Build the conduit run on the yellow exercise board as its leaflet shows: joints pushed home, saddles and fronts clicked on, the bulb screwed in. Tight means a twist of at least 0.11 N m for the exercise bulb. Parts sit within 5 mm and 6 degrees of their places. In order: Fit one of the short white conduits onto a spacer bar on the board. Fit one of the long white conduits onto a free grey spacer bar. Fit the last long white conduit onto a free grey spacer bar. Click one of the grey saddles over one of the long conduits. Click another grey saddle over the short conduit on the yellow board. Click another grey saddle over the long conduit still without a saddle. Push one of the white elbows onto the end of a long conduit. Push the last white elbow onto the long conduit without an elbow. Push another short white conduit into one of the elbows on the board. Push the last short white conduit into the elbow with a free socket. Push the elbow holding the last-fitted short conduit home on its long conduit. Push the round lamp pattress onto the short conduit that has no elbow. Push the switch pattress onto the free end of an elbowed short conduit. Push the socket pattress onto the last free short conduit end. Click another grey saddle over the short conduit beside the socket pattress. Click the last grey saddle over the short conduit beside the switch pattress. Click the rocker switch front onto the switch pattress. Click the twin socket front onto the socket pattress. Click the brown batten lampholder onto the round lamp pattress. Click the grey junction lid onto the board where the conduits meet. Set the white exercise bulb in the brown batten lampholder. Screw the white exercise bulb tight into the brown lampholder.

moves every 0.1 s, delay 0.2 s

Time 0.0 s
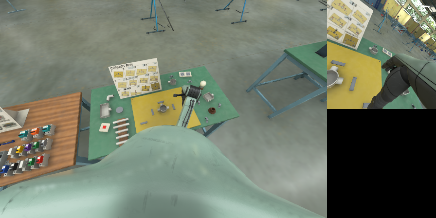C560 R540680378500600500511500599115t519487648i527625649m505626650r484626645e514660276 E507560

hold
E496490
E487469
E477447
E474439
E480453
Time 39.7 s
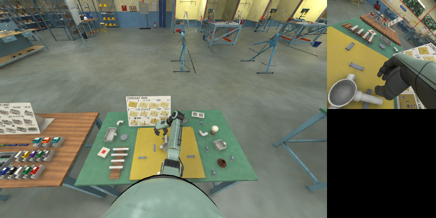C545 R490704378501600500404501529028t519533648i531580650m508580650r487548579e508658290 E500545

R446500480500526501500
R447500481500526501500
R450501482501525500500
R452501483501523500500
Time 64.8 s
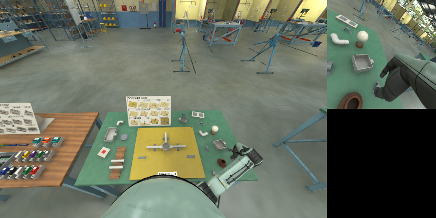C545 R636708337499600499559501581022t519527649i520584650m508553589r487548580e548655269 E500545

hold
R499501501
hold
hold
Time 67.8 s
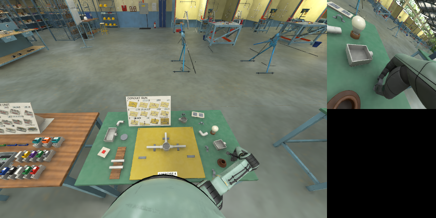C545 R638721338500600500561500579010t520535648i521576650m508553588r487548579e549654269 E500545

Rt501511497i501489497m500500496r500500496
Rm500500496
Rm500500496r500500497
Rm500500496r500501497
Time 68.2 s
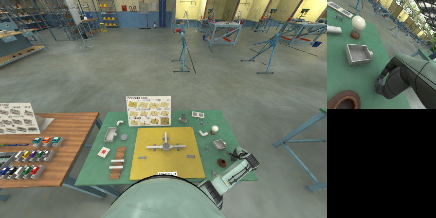C545 R638721338500600500561500579009t520536648i521575650m508553583r487549574e549654269 E500545

hold
Rm500500497r500501497
Rm500501497r500501497
hold
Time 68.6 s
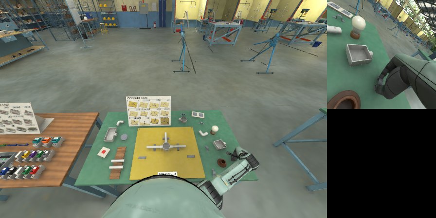C545 R638721338500600500561500579009t520536648i521575650m508553579r487550571e549654269 E500545

R500499500
R500497500m500500499r499502499
R500493500
R499491500
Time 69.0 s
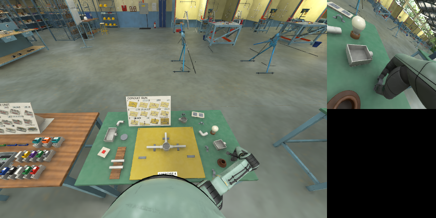C545 R638720337500600500561500579009t520536648i521575650m508554576r487551568e549654269 E500545

R499493500
hold
hold
hold
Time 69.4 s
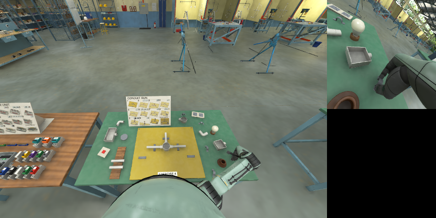C545 R638718337500600500561500579009t520536648i521575650m508554576r486552568e548655269 E500545

R500491500500499500500
R496481501500497500500
R487472503500494500500
R476468505500492500500
R464471507500490500500
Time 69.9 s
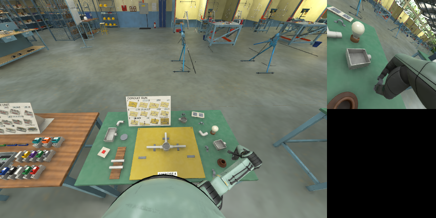C545 R636712338500600500558500581009t520536648i521575650m508554576r486552568e547656268 E500545

R455479509500490501500
R451488510500490501500
R449494511500491501500
R448498511499491501500
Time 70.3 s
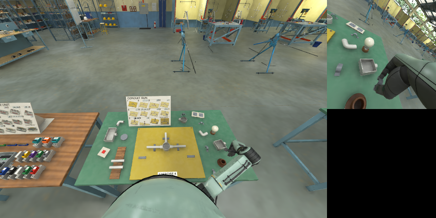C545 R620701341501600501546499589009t520536648i521575650m508554576r486552568e537661266 E500545

R448500511499492501500
R448501510500492501500
R448501510500492502500
R448501511500492502500
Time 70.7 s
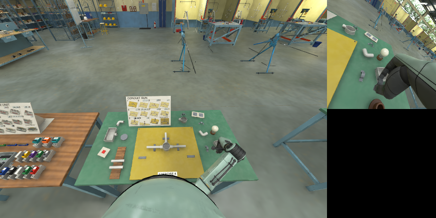C545 R598700346501600500535499594009t520536648i521575650m508554576r486552568e525665263 E500545

R449501511500492501500
R449500511500492501500
R448500511500492501500
R448501510500492501500
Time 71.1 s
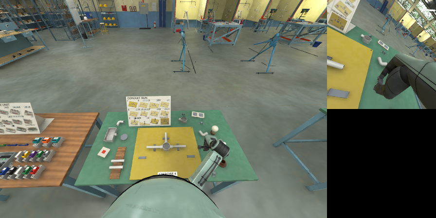C545 R575700350501600500523500597009t520536648i521575650m508554576r486552568e515668259 E500545

R449501510500492501500
R449500511501492501500
R449502510501491501500
R453506510500491501500
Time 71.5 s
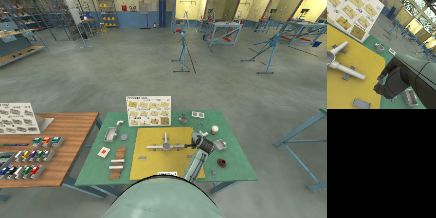C545 R552700355501600500511500599009t520536648i521575650m508554576r486552568e508669255 E500545

R459510509500492501500
R473513506500495501500
R488514502500497501500
R496510500
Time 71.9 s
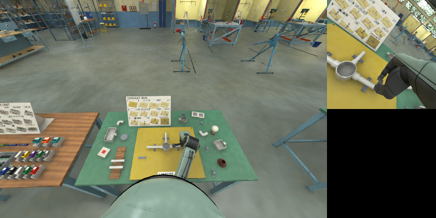C545 R533703358501600500499500600009t520536648i521575650m508554576r486552568e505669252 E500545

Rt502510498
hold
hold
R501507501501500500500
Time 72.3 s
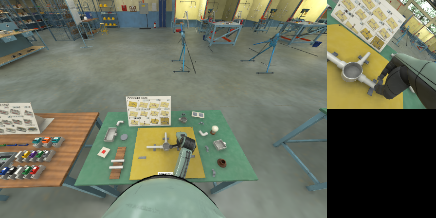C545 R531706359500600500498500600009t520536648i521575650m508554576r486552568e504669251 E500545

R502515501
R501518500501501499500
R500518500
R500515500
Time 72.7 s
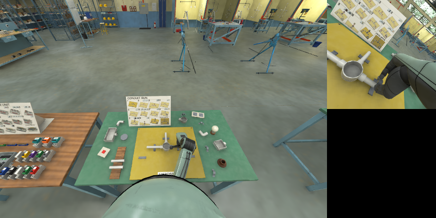C545 R531710359500600501498499600009t520536648i521575650m508554576r486552568e504670250 E500545

R500512500
R500509500
R500508500
R500508499
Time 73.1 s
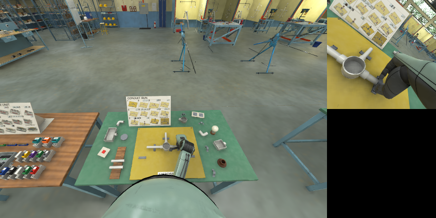C545 R531716359501600502498498600010t520535649i521574650m508554576r486552568e504670249 E500545

Ri501492498
hold
hold
R500503500t501506499i501495499
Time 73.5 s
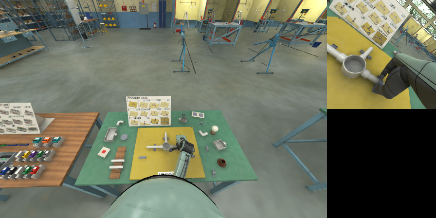C545 R532717359501600502498498600010t520535649i521574650m508554576r486552568e504670249 E500545

R500501500t500499500i500499500
Ri500501500
R500500500t500499500
R500499500t500499500i500501500
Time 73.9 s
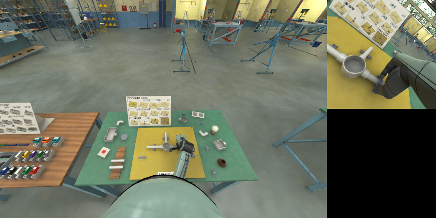C545 R531717359501600501498499600012t520533649i521575650m508554576r486552568e504670249 E500545

R500497500t500499500i500501500
R500490500t500495500i499505500m500500501r500500501
R502482500t500494500i499508500m500500502r500498505
R510474500t500496500m500499508r500499506
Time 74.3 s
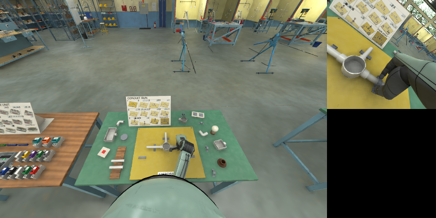C545 R531715359501600502498498600015t520532649i521577650m508554576r486552568e504670249 E500545

R521472500r500499506
R536481500m499500507r501499506
R548492499499499501500m500500503r501498505
R554497499m500500503r501498504
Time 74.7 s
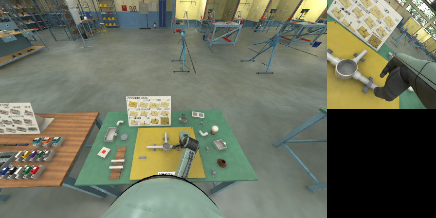C545 R541705359501600502498498600022t520528649i520585650m508553584r486550575e507669254 E500545

R554499499m500500503r500499502
R553500498
R553500498m500500503
R553501498m500500502
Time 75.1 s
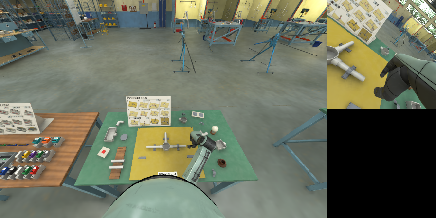C545 R564704358500600501497499600022t520528649i520585650m508553587r487548579e517667263 E500545

R552503499500499499500
R548510499
R540516499
R523519499
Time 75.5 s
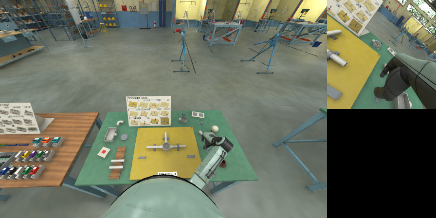C545 R587706358500600501496499600022t520528649i520585650m508552589r487548579e530662270 E500545

R508517500
R500511500499500499500
hold
R499500500
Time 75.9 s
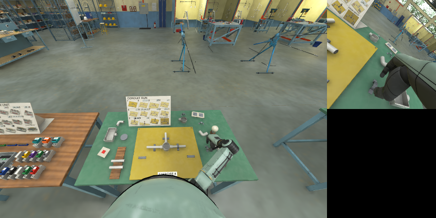C545 R593713358500600500496500600022t520528649i520585650m508552589r487548579e535660272 E500545

hold
R500501500
R499508499500501500500
R499516499
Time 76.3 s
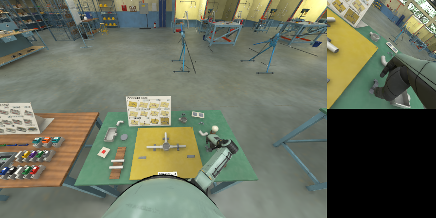C545 R593713358500600500496500600022t520528649i520585650m508552589r487548579e534660272 E500545

R499518499500501500500
R500514500
R500508500
R500502500
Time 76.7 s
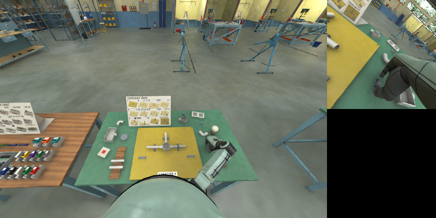C545 R593720357500600500497500600022t520528649i520585650m508552589r487548579e534660271 E500545

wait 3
Rt500502500i500498500
Rt499505500i500495500
hold
Rt499505500i500495500
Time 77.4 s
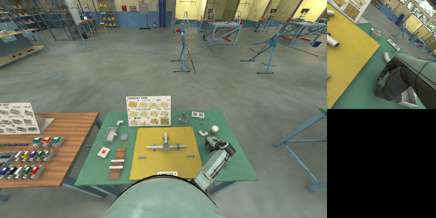C545 R593721357500600500498500600019t520529649i520583650m508552589r487548579e534660271 E500545

Rt500505500i501495500
Ri500495500
Rt500504500i500495500
Rt500502499i500497499
